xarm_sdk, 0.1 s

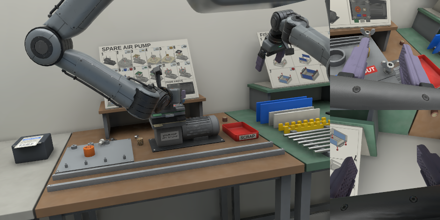R 416 -289 1135, 60 -8 -79, -17 96 -23, 94. L 321 140 1069, 85 -50 -14, -50 -86 2, 48. Base. Camera -669 340 1268, 96 -15 -24, -17 -98 -9
right.set_servo_cartesian([416.3, -288.5, 1135.2, -163.8, 34.2, -160.5])
right.set_gripper_position(850)
left.set_servo_cartesian([321.4, 140.4, 1069.0, 173.9, -81.7, -24.1])
left.set_gripper_position(434)
base.move(0.0, 0.0, 0.0)

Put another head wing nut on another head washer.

right.set_servo_cartesian([416.4, -287.9, 1135.0, -163.9, 34.2, -160.5])
left.set_servo_cartesian([346.5, 178.1, 1085.9, 169.1, -73.5, -15.7])
base.move(0.1, 0.0, 0.0)
